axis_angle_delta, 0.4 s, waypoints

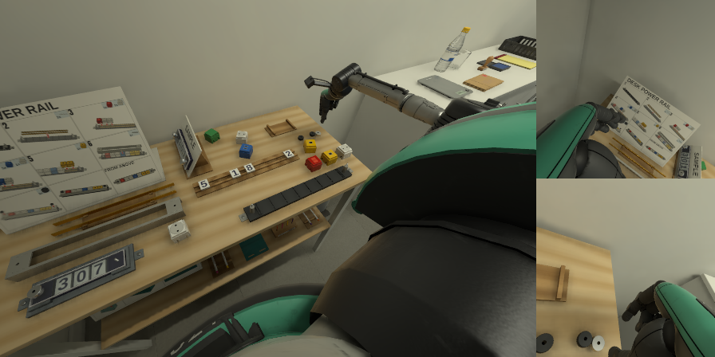R 520 -619 96, -1 -1 -100, 78 -62 0, 22, tips 15 21 124, 15 73 125, 6 44 74, -10 40 66, -21 39 59. L 382 329 486, 34 -75 -57, -79 -55 25, 96, tips 15 12 123, 21 -106 124, 4 -106 125, -13 -107 122, -28 -104 102. Base. Head -34 49. Camera 83 -43 537, 51 -37 -78, -57 -82 3

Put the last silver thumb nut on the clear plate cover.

right position: -0.2 -0.3 -8.3; rotation: -0.44 -0.90 -0.05 0.3; gripper: 2.2; thumb: 0.0 0.0 0.0; index: 0.0 0.0 0.0; middle: 0.0 0.0 0.0; ring: 0.0 -0.1 0.0; little: 0.1 0.0 -0.1
left position: 0.0 -0.1 0.0
base: 0.0 0.0 0.0
